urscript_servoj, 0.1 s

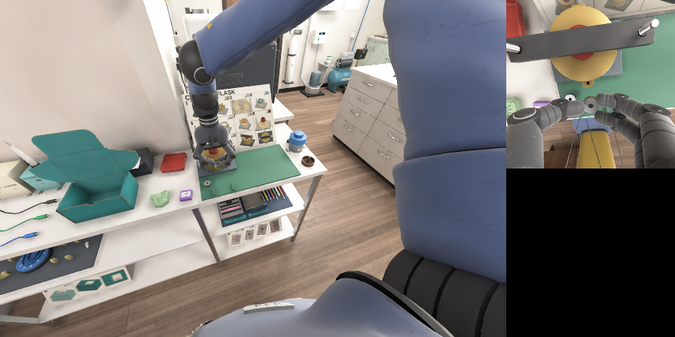R joints 128 19 -124 119 -55 22 -76, 641 -25 103, 0 1 -100, -15 -99 -1, 14, tips 0 -20 159, 15 16 160, -15 17 161. Torso joints 601. Camera 134 -26 559, 68 -20 -71, -28 -96 0
servoj([2.2384, 0.3344, -2.1684, 2.0732, -0.9672, 0.3845, -1.3262])
rq_move(231)
set_thumb([0.000, -0.020, 0.159])
set_index([0.015, 0.016, 0.160])
set_middle([-0.015, 0.017, 0.161])
set_torso([0.601])

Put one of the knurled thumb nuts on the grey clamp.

servoj([2.2936, 0.3472, -2.1894, 2.0460, -0.9636, 0.4507, -1.6902])
rq_move(255)
set_thumb([0.000, -0.007, 0.152])
set_index([0.015, 0.007, 0.155])
set_middle([-0.015, 0.006, 0.155])
